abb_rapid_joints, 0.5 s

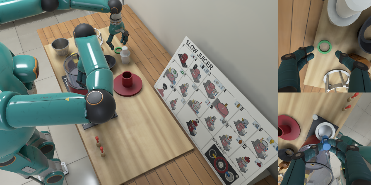R joints 92 54 -67 117 -79 94 53, 358 -110 209, -7 -3 -100, -87 -49 8, 13, tips 0 -12 144, 12 16 146, -12 18 146. L joints 83 36 -75 45 -92 80 -139, 614 222 56, 0 1 -100, -97 -26 0, 56, tips 0 37 145, 12 -36 146, -12 -36 146. Torso joints 483. Base. Camera 217 -823 1007, 28 56 -78, 89 -45 0
T_ROB_R: MoveAbsJ [91.9,54.1,-67.5,117.2,-79.1,94.2,53.4], vmax, fine, tool0;
T_ROB_R: g_MoveTo 12.6;
T_ROB_R: Set_thumb [0.0,-12.3,144.3];
T_ROB_R: Set_index [11.5,16.5,145.7];
T_ROB_R: Set_middle [-11.5,18.3,146.0];
T_ROB_L: MoveAbsJ [83.0,35.9,-74.8,45.1,-92.2,80.0,-139.4], vmax, fine, tool0;
T_ROB_L: g_MoveTo 55.5;
T_ROB_L: Set_thumb [0.0,37.1,145.5];
T_ROB_L: Set_index [11.5,-35.5,146.3];
T_ROB_L: Set_middle [-11.5,-35.6,146.4];
Set_torso [483.4];
Set_base [0.0,0.0,0.0];

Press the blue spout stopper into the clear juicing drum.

T_ROB_R: MoveAbsJ [90.1,53.5,-68.7,117.3,-81.3,93.0,53.3], vmax, fine, tool0;
T_ROB_R: g_MoveTo 0.0;
T_ROB_R: Set_thumb [0.0,14.5,128.5];
T_ROB_R: Set_index [11.5,-6.3,135.8];
T_ROB_R: Set_middle [-11.5,-5.5,135.2];
T_ROB_L: g_MoveTo 56.2;
T_ROB_L: Set_thumb [0.0,36.5,144.7];
T_ROB_L: Set_index [11.5,-36.6,146.1];
T_ROB_L: Set_middle [-11.5,-35.7,146.3];
Set_base [-0.1,0.1,0.0];
